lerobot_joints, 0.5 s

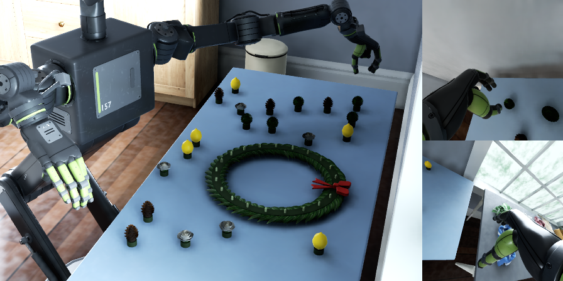R joints 76 89 -39 115 -91 91 -154, 381 -410 1076, 0 0 -100, 100 0 0, 96, tips 15 -12 123, 21 106 124, 4 106 125, -13 107 122, -28 104 102. L joints 63 76 -38 45 55 -69 22, 417 786 935, 1 -1 -100, -55 -84 1, 42, tips 15 -18 124, 24 -75 125, 6 -75 125, -10 -40 66, -21 -39 59. Torso joints 337. Base. Camera 1235 -1046 1775, -54 68 -50, 78 63 2
{"right_j1.pos": 75.9, "right_j2.pos": 89.0, "right_j3.pos": -38.8, "right_j4.pos": 115.4, "right_j5.pos": -90.6, "right_j6.pos": 90.6, "right_j7.pos": -154.0, "right_grip.pos": 100, "right_thumb_x.pos": 15.0, "right_thumb_y.pos": -12.0, "right_thumb_z.pos": 123.1, "right_index_x.pos": 21.1, "right_index_y.pos": 105.7, "right_index_z.pos": 124.2, "right_middle_x.pos": 4.0, "right_middle_y.pos": 106.3, "right_middle_z.pos": 125.3, "right_ring_x.pos": -12.5, "right_ring_y.pos": 106.7, "right_ring_z.pos": 121.6, "right_little_x.pos": -28.1, "right_little_y.pos": 104.4, "right_little_z.pos": 102.2, "left_j1.pos": 63.1, "left_j2.pos": 76.2, "left_j3.pos": -37.8, "left_j4.pos": 45.4, "left_j5.pos": 54.8, "left_j6.pos": -68.8, "left_j7.pos": 21.7, "left_grip.pos": 43, "left_thumb_x.pos": 15.0, "left_thumb_y.pos": -18.4, "left_thumb_z.pos": 124.4, "left_index_x.pos": 23.6, "left_index_y.pos": -75.3, "left_index_z.pos": 125.3, "left_middle_x.pos": 5.8, "left_middle_y.pos": -74.7, "left_middle_z.pos": 125.4, "left_ring_x.pos": -10.1, "left_ring_y.pos": -39.7, "left_ring_z.pos": 65.9, "left_little_x.pos": -20.9, "left_little_y.pos": -39.2, "left_little_z.pos": 59.4, "t1.pos": 337.5, "forward.pos": 0.0, "left.pos": 0.0, "turn_left.pos": 0.0}

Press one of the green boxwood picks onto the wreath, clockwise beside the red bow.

{"right_j1.pos": 75.9, "right_j2.pos": 89.0, "right_j3.pos": -38.8, "right_j4.pos": 115.4, "right_j5.pos": -90.6, "right_j6.pos": 90.6, "right_j7.pos": -154.0, "right_grip.pos": 100, "right_thumb_x.pos": 14.9, "right_thumb_y.pos": -12.0, "right_thumb_z.pos": 123.1, "right_index_x.pos": 21.1, "right_index_y.pos": 105.6, "right_index_z.pos": 124.3, "right_middle_x.pos": 3.9, "right_middle_y.pos": 106.3, "right_middle_z.pos": 125.3, "right_ring_x.pos": -12.6, "right_ring_y.pos": 106.7, "right_ring_z.pos": 121.6, "right_little_x.pos": -28.2, "right_little_y.pos": 104.3, "right_little_z.pos": 102.2, "left_j1.pos": 51.9, "left_j2.pos": 76.7, "left_j3.pos": -38.1, "left_j4.pos": 46.2, "left_j5.pos": 60.1, "left_j6.pos": -60.4, "left_j7.pos": 25.5, "left_grip.pos": 44, "left_thumb_x.pos": 15.1, "left_thumb_y.pos": -18.2, "left_thumb_z.pos": 124.5, "left_index_x.pos": 23.7, "left_index_y.pos": -75.0, "left_index_z.pos": 125.4, "left_middle_x.pos": 5.8, "left_middle_y.pos": -74.8, "left_middle_z.pos": 125.4, "left_ring_x.pos": -10.2, "left_ring_y.pos": -39.8, "left_ring_z.pos": 65.7, "left_little_x.pos": -20.8, "left_little_y.pos": -39.5, "left_little_z.pos": 59.4, "t1.pos": 337.5, "forward.pos": -0.1, "left.pos": 0.0, "turn_left.pos": 0.0}
